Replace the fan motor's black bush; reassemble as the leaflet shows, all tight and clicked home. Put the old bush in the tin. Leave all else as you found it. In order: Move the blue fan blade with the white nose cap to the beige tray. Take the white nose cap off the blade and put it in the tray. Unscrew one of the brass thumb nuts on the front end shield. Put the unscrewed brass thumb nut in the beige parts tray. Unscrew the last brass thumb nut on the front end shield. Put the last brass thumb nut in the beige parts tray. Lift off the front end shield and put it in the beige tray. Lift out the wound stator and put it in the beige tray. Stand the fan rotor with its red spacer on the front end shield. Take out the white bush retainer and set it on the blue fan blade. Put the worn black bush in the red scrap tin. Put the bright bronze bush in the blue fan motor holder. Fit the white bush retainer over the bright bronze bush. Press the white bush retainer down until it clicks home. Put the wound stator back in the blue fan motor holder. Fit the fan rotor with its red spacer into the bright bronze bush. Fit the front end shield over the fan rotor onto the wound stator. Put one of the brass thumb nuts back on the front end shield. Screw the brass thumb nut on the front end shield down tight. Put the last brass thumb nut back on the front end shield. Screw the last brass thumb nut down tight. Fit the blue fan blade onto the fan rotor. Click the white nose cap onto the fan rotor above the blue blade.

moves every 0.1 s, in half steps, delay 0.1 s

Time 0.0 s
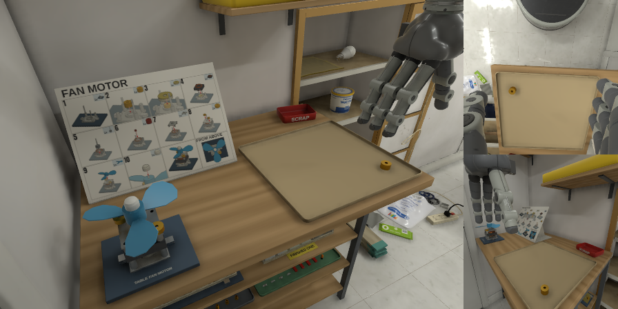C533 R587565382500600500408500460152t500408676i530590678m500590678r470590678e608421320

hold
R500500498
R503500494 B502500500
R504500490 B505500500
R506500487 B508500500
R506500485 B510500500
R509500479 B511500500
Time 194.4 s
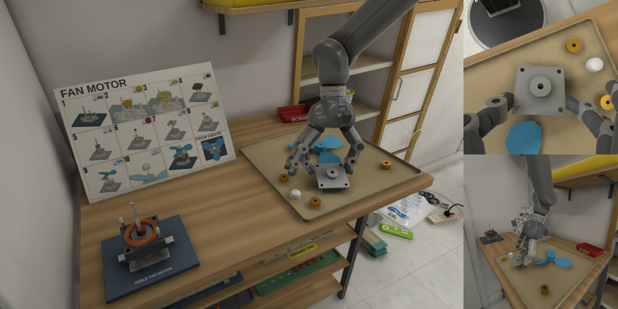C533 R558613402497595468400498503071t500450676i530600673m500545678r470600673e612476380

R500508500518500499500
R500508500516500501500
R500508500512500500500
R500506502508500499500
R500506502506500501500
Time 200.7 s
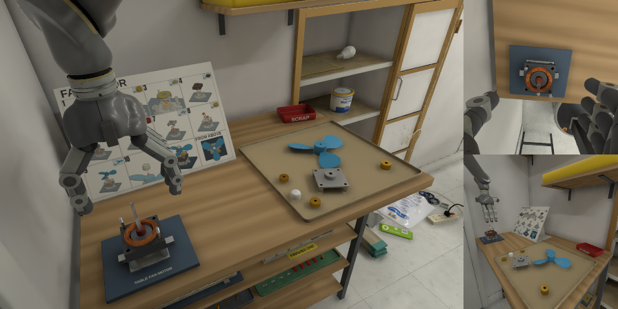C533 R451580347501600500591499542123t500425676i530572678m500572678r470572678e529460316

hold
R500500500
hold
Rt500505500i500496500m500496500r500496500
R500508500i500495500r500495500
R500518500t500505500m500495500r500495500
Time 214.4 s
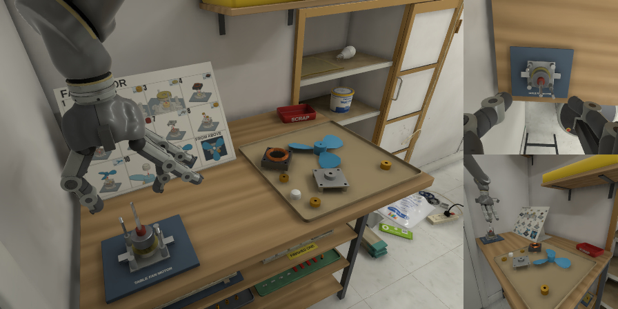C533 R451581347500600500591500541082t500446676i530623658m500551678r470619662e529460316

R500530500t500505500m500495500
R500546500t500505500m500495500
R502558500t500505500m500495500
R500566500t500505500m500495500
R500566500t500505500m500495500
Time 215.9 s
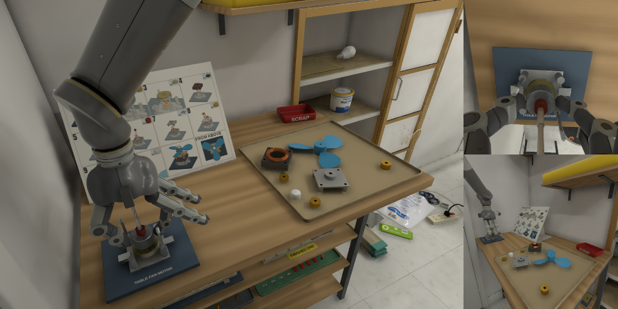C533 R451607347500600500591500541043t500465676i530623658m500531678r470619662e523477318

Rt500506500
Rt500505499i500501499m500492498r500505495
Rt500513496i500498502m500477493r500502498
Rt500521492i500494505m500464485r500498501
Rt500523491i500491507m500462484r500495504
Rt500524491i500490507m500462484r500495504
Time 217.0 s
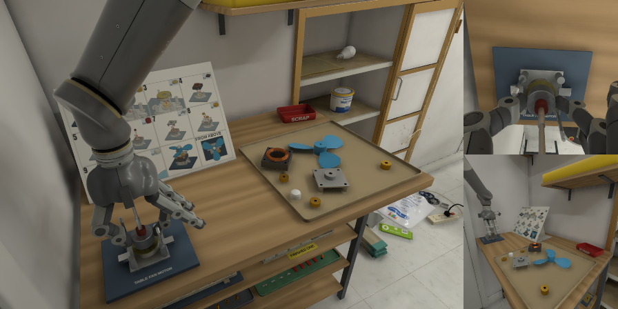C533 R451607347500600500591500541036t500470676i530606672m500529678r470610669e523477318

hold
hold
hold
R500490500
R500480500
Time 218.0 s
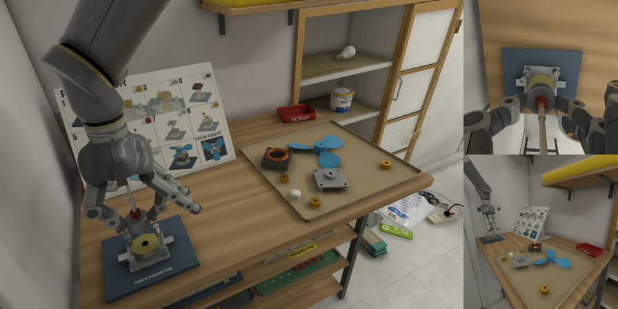C533 R451592348499600500591500541035t500470676i530603673m500528678r470608671e526466317

R506448501e514470504
R518464511500502498500
R539478520500504498500
R562486528498508500500
R581490537498510500500
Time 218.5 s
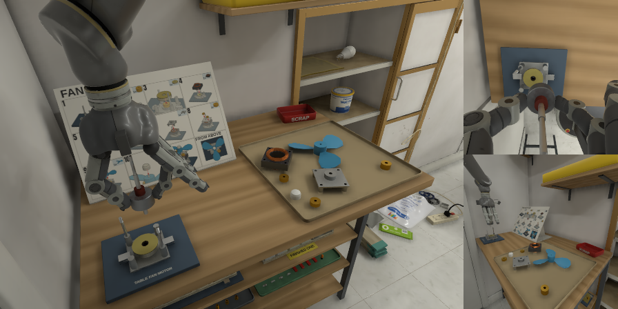C533 R459583351500600500593500538035t500470676i530603673m500528678r470607671e532456319

R592494545500510500500
R598496548500512500500
R598500546500512498500
R598502544500510498500
R598504544500512498500
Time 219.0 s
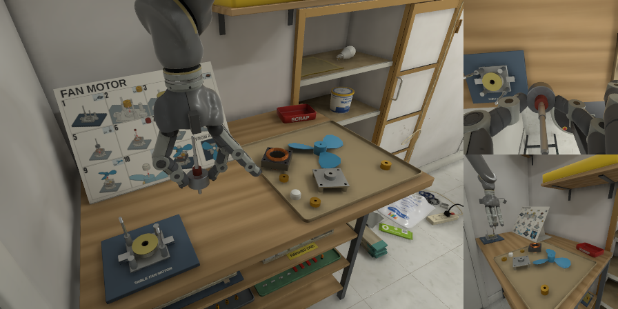C533 R485583363500600500596500528034t500470676i530603673m500527678r470607671e544444325

R598504548500512498500
R598506548498510498500e543480537
R598508546498512500500
R598508546500512500500
R596510544500512498500
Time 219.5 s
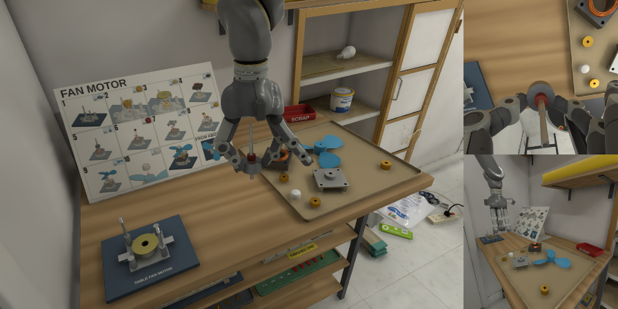C533 R513586376500600500599500517034t500470675i530603673m500527678r470607671e555438334

R596510544500512498500
R598512548500510498500
R598514548500510498500
R596516544500512500500
R591516541500512500500e548504542
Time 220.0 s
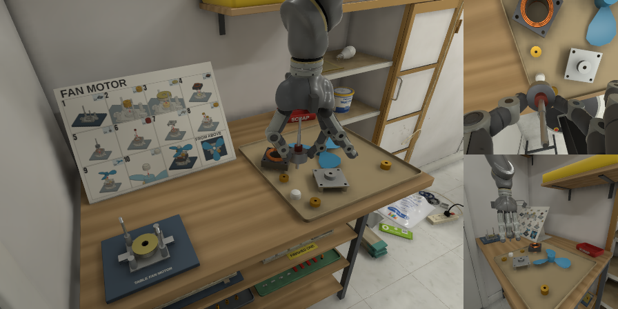C533 R539590389501600500600499506034t500470675i530603673m500527678r470607671e566437343

R585518540500510498500
R571518536500508498500
R556520527500508500500
R538524516
R523526510500504500500
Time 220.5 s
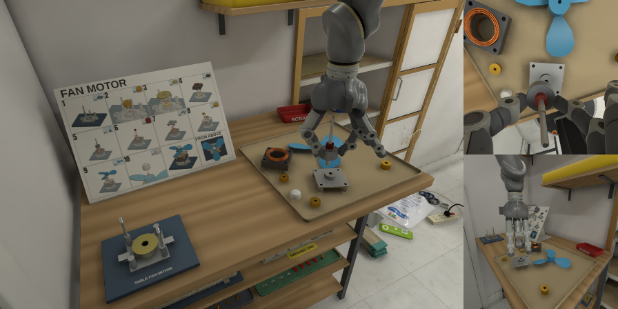C533 R557596397501600499600499499034t500470675i530603673m500527678r470607671e575441353

R509520506
R502514500
R500506500
hold
hold
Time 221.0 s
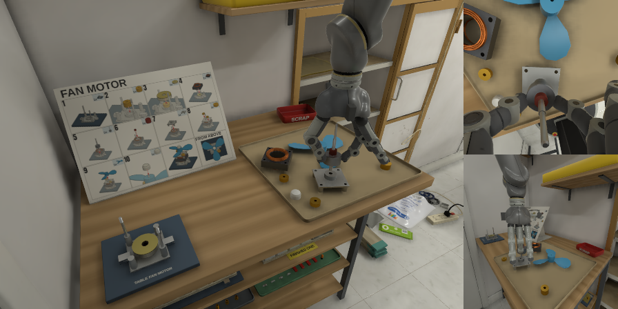C533 R559600398501600499600499498034t500470675i530603673m500527678r470607671e575443355

hold
R500500498510500500500
R501502496520500499500
R499504494527500498500
R499506494529500499500
R499506496520500499500
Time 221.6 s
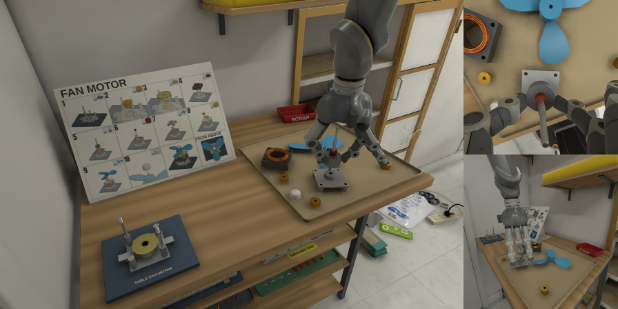C533 R559601397502599514600499497034t500470675i530603673m500527678r470607671e567442349

R500504498511500498500
R502502500504500499500
R500504500
R500504498
R500504498
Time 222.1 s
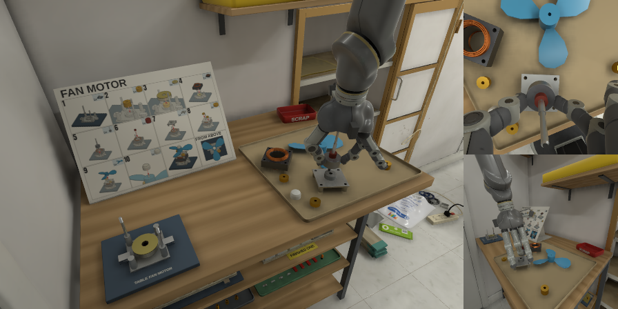C533 R559602397502598521600498497034t500470675i530603673m500527678r470607671e563443347

R500506500
hold
hold
R500500500
R500496500
R500494500
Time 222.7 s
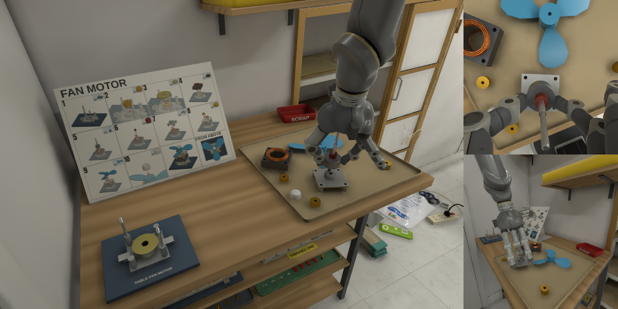C533 R559602397502598522600498497033t500470675i530603673m500527678r470607671e563443347

R500490500
hold
hold
hold
hold
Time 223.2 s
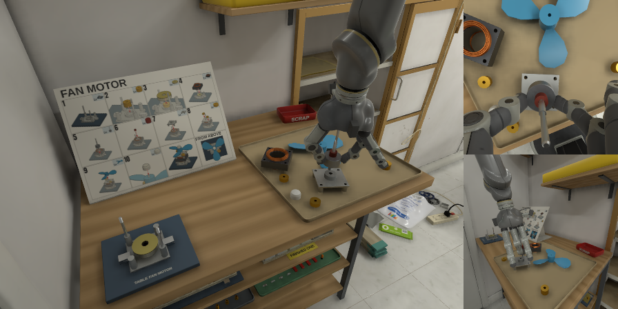C533 R559601397502598521600498497033t500470675i530603673m500527678r470607671e564442346

hold
R500500498
R500500498498500500500
R498500498
R500500498
R500504498
R500504500
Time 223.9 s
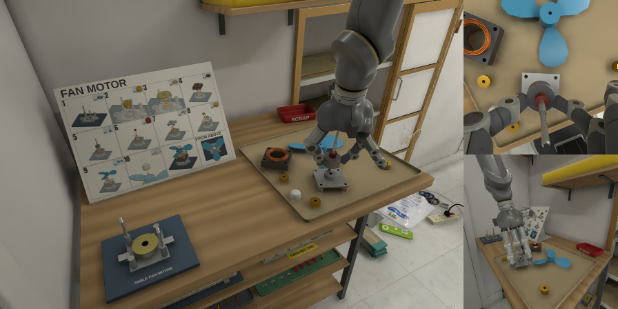C533 R558602397503598520600498497033t500470675i530603673m500527678r470607671e563443347

R500504500
R500506500
hold
hold
R500502500
R500498500
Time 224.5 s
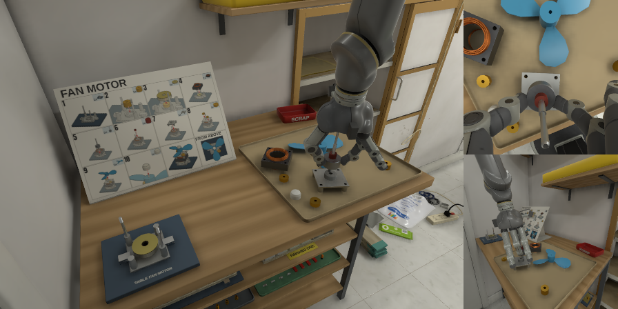C533 R558602397503598521600498497033t500470675i530603673m500527678r470607671e563443347

R500494500
R500492500
R502492500
hold
R500498500
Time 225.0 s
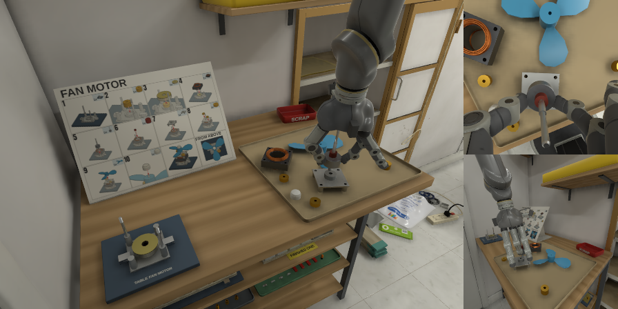C533 R559601397503598520600498497033t500470675i530603673m500527678r470607671e564442346

hold
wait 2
R500500500498500500500
hold
R500502500
R500502500
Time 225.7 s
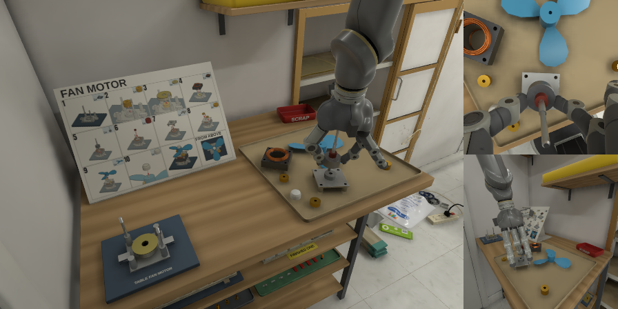C533 R558602397503598519600498497033t500470675i530603673m500527678r470607671e564442347

R500502500498500500500
R500502500
R500504500
R500506500
R500506500
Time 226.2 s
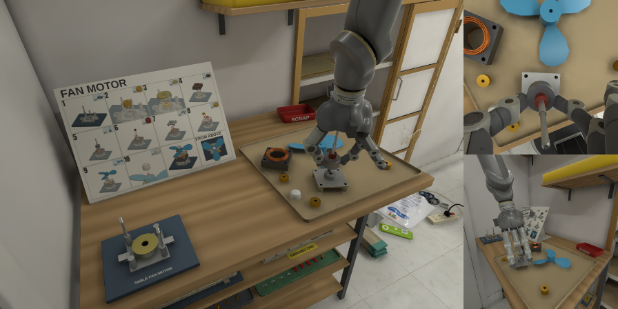C533 R558602397503598519600498497033t500470675i530603673m500527678r470607671e564443348

hold
hold
R500502500
R502498500
R502496500
R500492500
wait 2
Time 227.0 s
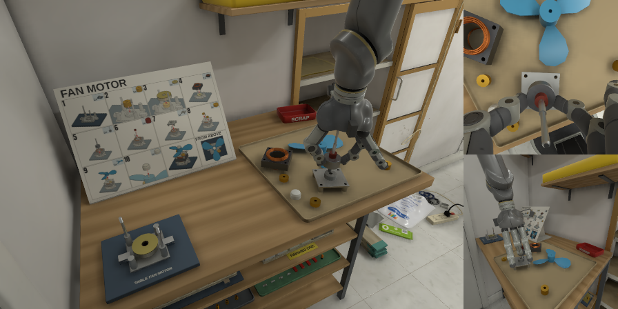C533 R558602397503598519600498497033t500470675i530603673m500527678r470607671e564442347

hold
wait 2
R500498498502500500500
R503500496504500501500
hold
R500502498
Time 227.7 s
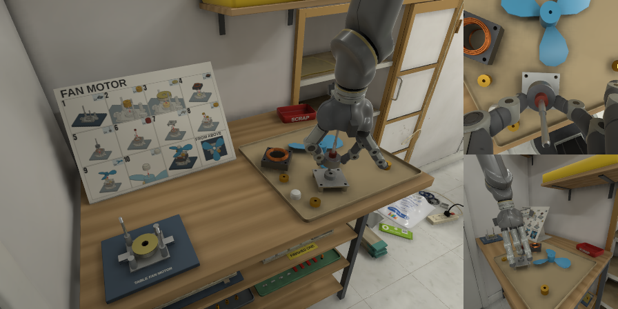C533 R559602396503598520600498497033t500470675i530603673m500527678r470607671e564442347

R500504500
R500504500
R500504500
R500506500
hold
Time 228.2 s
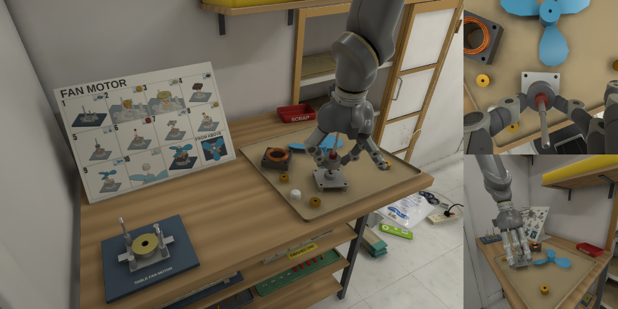C533 R558603396503598520600498497033t500470675i530603673m500527678r470607671e563443347

hold
R502502500
R502498500
R500496500
R500492500
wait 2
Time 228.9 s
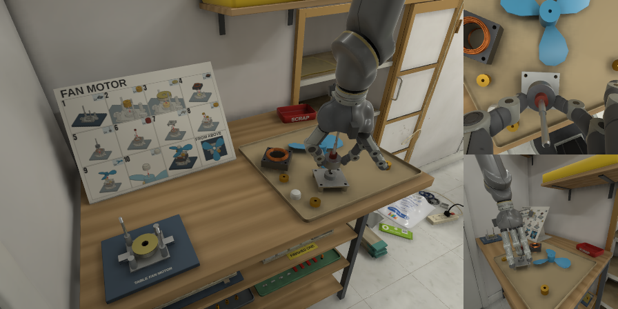C533 R559602396503598520600498497033t500470675i530603673m500527678r470607671e564442346

hold
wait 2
R500498502
R499500504
R500502502
R500502500
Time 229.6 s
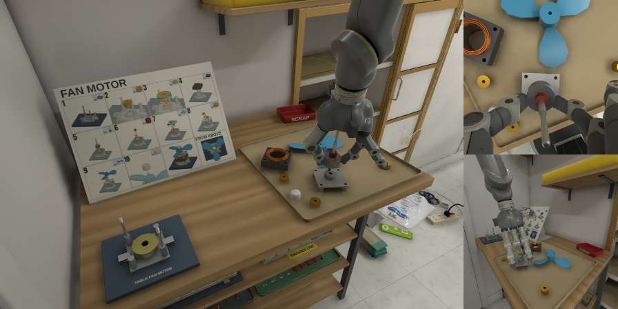C533 R558602397503598520600498497033t500470675i530603674m500527678r470607671e564443347

R500502500
R500504500
R500506500
R500506500
hold
R502508500
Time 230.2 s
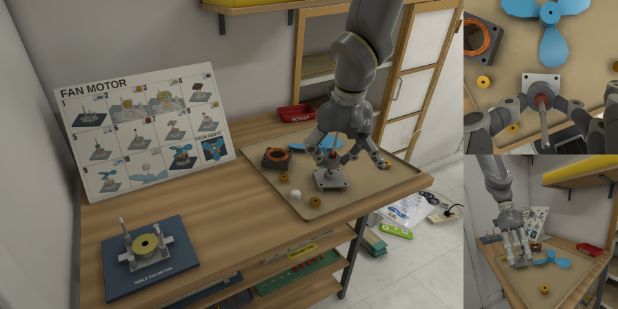C533 R558603397503598520600498497033t500470675i530603674m500527678r470607671e563443347

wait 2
R500502500
R500500500
R500496500
R500492500
hold
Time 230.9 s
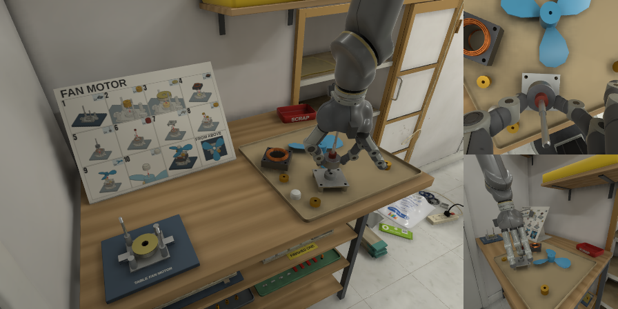C533 R558602397503598520600498497033t500470675i530603674m500527678r470607671e563442347

hold
hold
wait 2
R503500496
R503500494
R501500496
